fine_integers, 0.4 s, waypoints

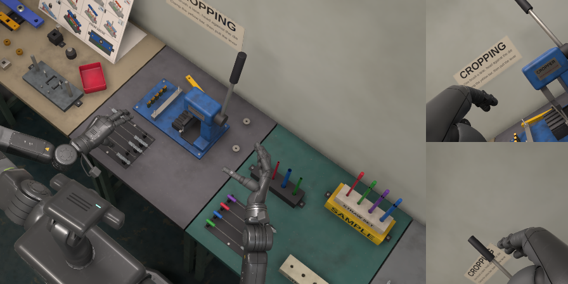R 479 -116 411, 20 97 12, 98 -21 4, 96, tips 15 -12 123, 21 106 124, 4 106 125, -13 107 122, -28 104 102. L 397 297 193, 64 -5 -76, -77 0 -64, 96, tips 15 12 123, 23 -106 124, 6 -106 125, -10 -40 66, -21 -39 60. Base. Camera -132 -425 1799, 38 26 -89, 63 -78 5
47913,-11575,41119,-12441,-10531,-14544,9600,1494,-1203,12307,2111,10564,12424,395,10632,12533,-1255,10667,12163,-2814,10435,10223,39676,29683,19253,-18133,18530,-7164,9600,1508,1229,12299,2323,-10555,12428,613,-10616,12530,-969,-4009,6583,-2142,-3916,5951,0,0,0

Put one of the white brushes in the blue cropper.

47920,-11579,41127,-12432,-10519,-14552,9600,1492,-1200,12307,2112,10562,12425,393,10631,12533,-1256,10666,12164,-2815,10434,10224,36475,32903,16294,-18730,18729,-5901,9600,1500,1194,12310,2312,-10564,12424,618,-10617,12530,-973,-4011,6564,-2126,-3923,5956,2,-2,0
